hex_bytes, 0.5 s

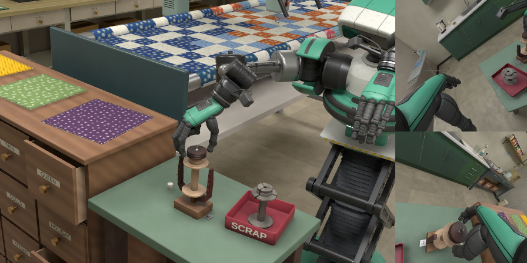R 33 596 1150, 0 100 1, -96 0 -26, 59, tips 11 11 124, 24 84 125, 7 86 126, -10 41 62, -22 40 55. L 420 472 1066, 0 100 0, 56 0 83, 96, tips 15 12 123, 21 -106 124, 4 -106 125, -13 -107 122, -28 -104 102. Base. Camera 780, 2 43 90, 100 -6 0

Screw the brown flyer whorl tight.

8008008008008008006E480F80380B7FB7E78017FC7E18058067F98257FA800813800800800800800800000800800800800800800800800800800800800800800800802803803
